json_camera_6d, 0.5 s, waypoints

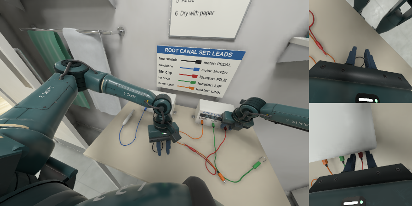R 392 131 562, 11 55 83, 95 20 -25, 30. L 37 198 425, 5 93 36, -99 10 -13, 24. Base. Camera 1354, 0 -78 -63
{"right": {"position": [0.392, 0.131, 0.562], "rotation": [0.307, -0.812, 0.497, 0.946, 0.203, -0.254], "gripper": 0.030}, "left": {"position": [0.037, 0.198, 0.425], "rotation": [0.158, 0.346, -0.925, -0.986, 0.101, -0.131], "gripper": 0.024}, "base": [0.000, 0.000, 0.000]}

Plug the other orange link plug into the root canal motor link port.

{"right": {"position": [0.425, 0.138, 0.480], "rotation": [0.308, -0.809, 0.501, 0.945, 0.201, -0.256], "gripper": 0.030}, "left": {"position": [0.160, 0.226, 0.402], "rotation": [0.227, 0.333, -0.915, -0.970, 0.159, -0.183], "gripper": 0.024}, "base": [0.000, 0.000, 0.000]}
